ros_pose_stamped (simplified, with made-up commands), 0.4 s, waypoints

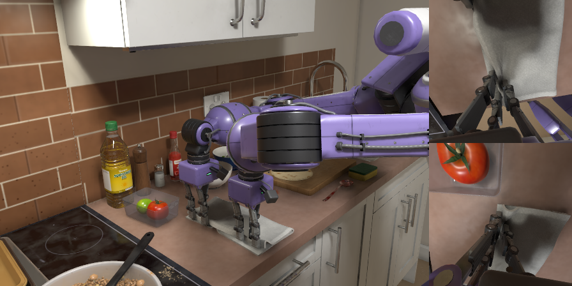R 615 -209 26, 1 2 -100, -71 -71 -2, 8. L 481 -84 27, 2 1 -100, -71 -71 -2, 9. Camera 551 791 562, 2 -95 -30, -100 -1 -4
right_pose: {position: {x: 0.6152, y: -0.2090, z: 0.0263}, orientation: {x: -0.924, y: 0.383, z: -0.001, w: 0.010}}
right_gripper: {position: 0.0082}
left_pose: {position: {x: 0.4808, y: -0.0836, z: 0.0270}, orientation: {x: -0.924, y: 0.382, z: -0.005, w: 0.009}}
left_gripper: {position: 0.0088}

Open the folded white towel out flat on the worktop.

right_pose: {position: {x: 0.6149, y: -0.2081, z: 0.0256}, orientation: {x: -0.924, y: 0.383, z: -0.002, w: 0.008}}
right_gripper: {position: 0.0047}
left_pose: {position: {x: 0.4800, y: -0.0836, z: 0.0277}, orientation: {x: -0.924, y: 0.382, z: -0.005, w: 0.008}}
left_gripper: {position: 0.0041}
